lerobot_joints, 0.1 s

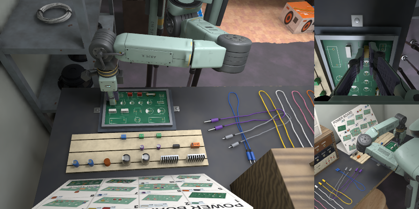R joints -34 109 81 118 70 89 -10, 589 -197 43, 0 0 -100, -97 -25 -1, 9. Torso joints 567. Base. Camera 1051 11 694, -59 -5 -81, -18 98 6
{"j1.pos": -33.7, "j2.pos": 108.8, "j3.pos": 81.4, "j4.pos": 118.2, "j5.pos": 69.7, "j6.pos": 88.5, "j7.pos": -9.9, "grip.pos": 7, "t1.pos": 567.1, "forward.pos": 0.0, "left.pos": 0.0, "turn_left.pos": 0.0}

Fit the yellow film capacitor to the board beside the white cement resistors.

{"j1.pos": -33.8, "j2.pos": 108.8, "j3.pos": 81.4, "j4.pos": 118.2, "j5.pos": 69.7, "j6.pos": 88.5, "j7.pos": -9.9, "grip.pos": 18, "t1.pos": 567.1, "forward.pos": -0.3, "left.pos": 0.1, "turn_left.pos": 0.0}
